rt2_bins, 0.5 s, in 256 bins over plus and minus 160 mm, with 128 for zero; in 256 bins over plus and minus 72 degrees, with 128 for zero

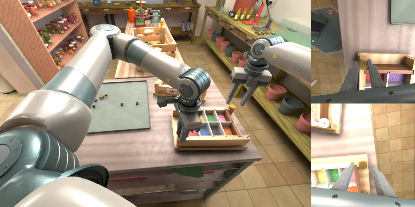R 718 -2 960, 0 0 -100, 37 -93 0, 52. L 428 132 931, 0 0 -100, 71 70 0, 26. Base. Head 34 45. Camera 124 47 1414, 58 40 -71, 56 -83 0

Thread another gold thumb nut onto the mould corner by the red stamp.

0 128 128 128 128 128 128 167 127 128 128 128 128 77 212 128 128 128 128 128
